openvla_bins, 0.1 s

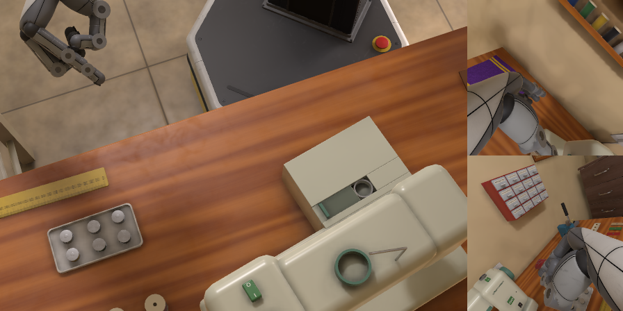R -161 -101 876, 60 76 22, -73 64 -23, 0, tips 23 49 87, 18 56 136, 6 47 81, -10 43 73. L 424 -47 902, -62 76 18, -78 -59 -21, 104, tips 9 10 133, 25 -112 135, 6 -113 135, -11 -113 131. Camera 1139, -1 -35 -93

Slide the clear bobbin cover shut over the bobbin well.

130 129 130 127 124 128 0 128 128 128 128 128 128 128 128 128 128 128 128 128 128 128 128 128 128 255 128 128 128 128 128 128 128 128 128 128 128 128
